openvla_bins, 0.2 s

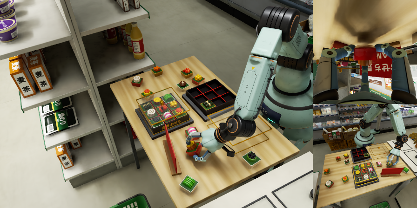R 159 179 1083, -48 42 77, -77 22 -60, 52, tips 0 -34 146, 30 17 146, -29 17 146. Base. Camera 927, -10 -73 -67

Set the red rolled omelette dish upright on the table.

128 131 130 129 127 130 67 128 128 128 128 128 128 128 128 128 128 128 128
